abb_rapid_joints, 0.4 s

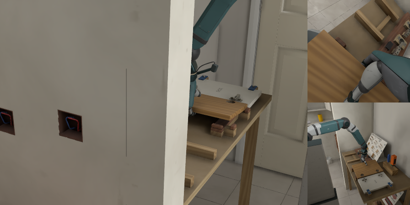R joints 75 78 73 30 -75, 172 -511 53, -60 0 -80, 80 1 -60, 56, tips 10 -21 119, 18 52 122, 4 48 120. Torso joints 921. Base. Camera 1699 134 825, -81 -43 -41, -48 88 2
MoveAbsJ [74.5,78.0,72.7,29.5,-75.2], vmax, fine, tool0;
g_MoveTo 56.4;
Set_thumb [10.0,-21.3,118.9];
Set_index [17.7,52.1,121.9];
Set_middle [4.3,48.2,120.1];
Set_torso [921.2];
Set_base [0.0,0.0,0.0];

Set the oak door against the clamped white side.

MoveAbsJ [73.8,82.0,69.0,29.0,-74.6], vmax, fine, tool0;
g_MoveTo 52.6;
Set_thumb [9.8,-24.5,118.2];
Set_index [17.9,51.0,121.4];
Set_middle [4.3,50.3,121.9];
Set_base [0.1,0.0,0.0];
